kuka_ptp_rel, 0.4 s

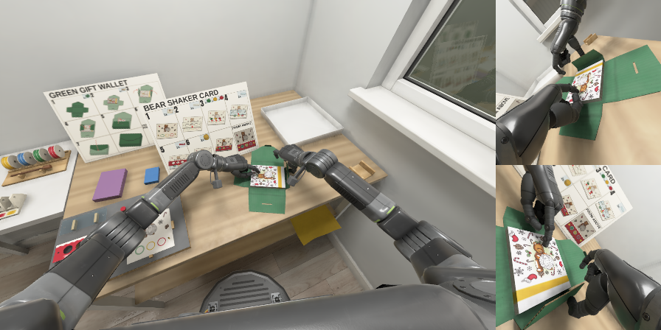R joints 25 40 -37 98 33 -42 2, 534 -214 840, 32 -4 -95, 80 54 25, 42, tips 14 8 117, 15 86 118, 6 44 74, -10 40 66, -21 39 59. L joints 43 13 -53 66 77 -47 -50, 514 -45 803, 8 -25 -96, -29 92 -27, 0, tips 32 -78 95, 29 -110 121, 5 -40 64, -10 -37 58, -22 -37 54. Torso joints 343. Base. Head -7 50. Camera 71 -10 1429, 63 -7 -78, -12 -99 0

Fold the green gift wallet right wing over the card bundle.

R: PTP_REL {A1 1.32, A2 -2.35, A3 -0.26, A4 0.84, A5 -2.18, A6 -2.99, A7 1.41}
R: GRIP(41.1)
R: SET_thumb({thumb_x 1.1, thumb_y 0.5, thumb_z 0.0})
